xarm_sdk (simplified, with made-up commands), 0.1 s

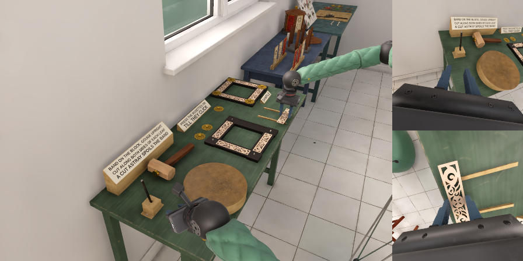R 673 -449 811, 0 0 -100, 100 -3 0, 36. L 727 527 995, 71 -34 -61, -43 -90 0, 30. Base. Camera 376 1005 1688, 42 -71 -57, -86 -50 -1
right.set_servo_cartesian([672.6, -448.6, 810.9, -179.8, 0.0, 88.5])
right.set_gripper_position(280)
left.set_servo_cartesian([727.5, 527.1, 994.6, 179.8, -52.2, -25.2])
left.set_gripper_position(230)
base.move(0.0, 0.0, 0.0)

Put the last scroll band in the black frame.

right.set_servo_cartesian([693.2, -420.6, 833.8, -179.8, 0.0, 73.5])
right.set_gripper_position(257)
left.set_servo_cartesian([727.5, 527.2, 994.5, 179.7, -52.2, -25.1])
